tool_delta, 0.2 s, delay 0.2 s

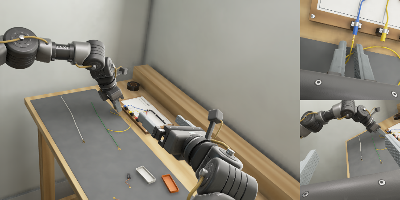R 93 444 662, -51 7 86, 83 27 48, 110. L -32 710 1106, 34 91 22, 55 0 -83, 14. Camera 738, 7 51 86, 99 -14 0

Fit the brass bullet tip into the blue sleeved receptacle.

R500500500 L503501489500500500505
